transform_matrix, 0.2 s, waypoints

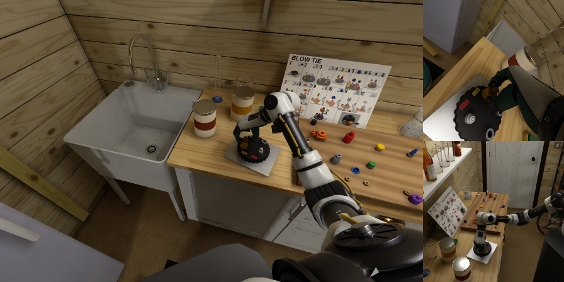R 488 -340 984, -1 0 -100, 59 81 0, 21, tips 15 28 124, 24 64 125, 6 65 125, -9 40 61, -21 39 56. Base. Head -21 48. Camera 66 -33 1548, 62 -24 -75, -36 -93 0
matrix: -0.811 0.585 -0.007 0.488 0.585 0.811 0.000 -0.340 0.005 -0.004 -1.000 0.984; gripper: 0.021; thumb: 0.015 0.028 0.124; index: 0.024 0.064 0.125; middle: 0.006 0.065 0.125; ring: -0.009 0.040 0.061; little: -0.021 0.039 0.056
base: 0.000 0.000 0.000
head: -0.367 0.839

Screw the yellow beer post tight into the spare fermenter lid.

matrix: -0.441 0.898 -0.003 0.487 0.898 0.441 0.001 -0.340 0.002 -0.002 -1.000 0.984; gripper: 0.006; thumb: 0.018 0.054 0.115; index: 0.022 0.051 0.121; middle: 0.005 0.051 0.119; ring: -0.009 0.040 0.058; little: -0.021 0.039 0.054
